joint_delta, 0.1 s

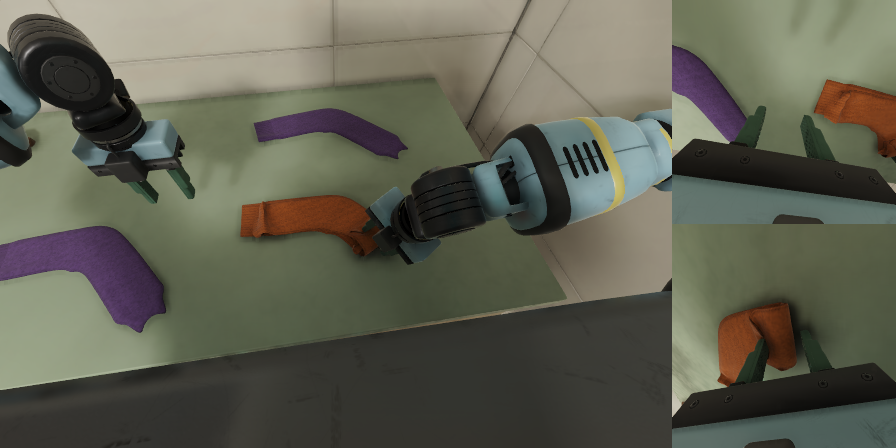R joints 117 43 -111 131 54 -64 154, 425 -124 827, 32 20 -92, -77 -51 -38, 46. L joints 119 46 -90 104 91 -90 59, 508 223 923, 0 -1 -100, 1 -100 1, 50. Torso joints 394. Base. Head -8 58. Camera 187 -10 1283, 52 -7 -85, -14 -99 0

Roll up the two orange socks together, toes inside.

R498500500499498500500490 B500500500 E500500
